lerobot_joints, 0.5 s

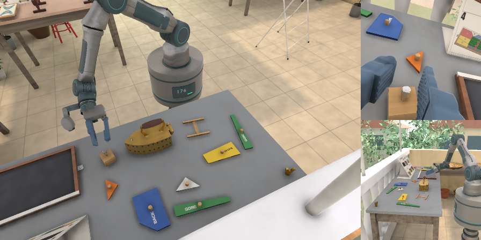R joints 63 46 103 97 55 36, 499 -487 120, 90 2 -44, 2 -100 -1, 32. Torso joints 151. Base. Camera 1075 -297 793, -64 18 -75, 32 95 -4
{"j1.pos": 63.4, "j2.pos": 45.8, "j3.pos": 102.8, "j4.pos": 96.9, "j5.pos": 54.7, "j6.pos": 35.8, "grip.pos": 35, "t1.pos": 151.0, "forward.pos": 0.0, "left.pos": 0.0, "turn_left.pos": 0.0}

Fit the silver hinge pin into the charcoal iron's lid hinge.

{"j1.pos": 62.3, "j2.pos": 48.7, "j3.pos": 101.7, "j4.pos": 99.2, "j5.pos": 54.3, "j6.pos": 33.5, "grip.pos": 35, "t1.pos": 150.9, "forward.pos": 0.0, "left.pos": 0.0, "turn_left.pos": 0.0}
